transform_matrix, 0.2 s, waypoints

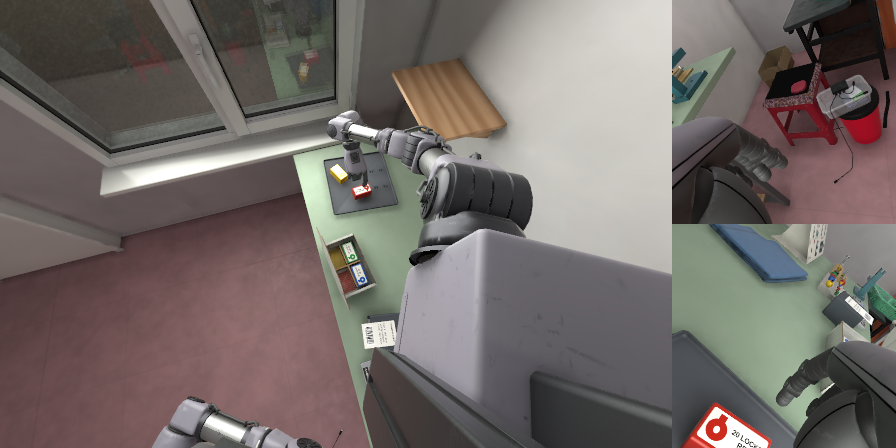R 226 -585 119, -1 1 -100, -57 82 1, 29, tips 23 21 124, 24 90 125, 5 40 64, -11 40 66, -27 37 59. L 383 390 70, 8 4 -100, 92 -39 6, 96, tips 15 12 123, 26 -105 124, 5 -106 125, -16 -106 122, -40 -102 103. Base. Head -74 69. Camera 175 -54 924, 10 -35 -93, -96 -27 0
right matrix: -0.824 -0.567 -0.009 0.226 -0.567 0.824 0.007 -0.585 0.003 0.010 -1.000 0.119; gripper: 0.029; thumb: 0.023 0.021 0.124; index: 0.024 0.090 0.125; middle: 0.005 0.040 0.064; ring: -0.011 0.040 0.066; little: -0.027 0.037 0.059
left matrix: 0.382 0.920 0.085 0.383 0.922 -0.385 0.035 0.390 0.065 0.064 -0.996 0.070; gripper: 0.096; thumb: 0.015 0.012 0.123; index: 0.026 -0.105 0.124; middle: 0.005 -0.106 0.125; ring: -0.016 -0.106 0.122; little: -0.040 -0.102 0.103
base: 0.000 0.000 0.000
head: -1.299 1.200

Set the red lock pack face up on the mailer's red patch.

right matrix: -0.824 -0.567 -0.008 0.217 -0.567 0.824 0.008 -0.581 0.003 0.011 -1.000 0.088; little: -0.027 0.038 0.059
left matrix: 0.381 0.921 0.085 0.383 0.922 -0.385 0.036 0.390 0.066 0.064 -0.996 0.070
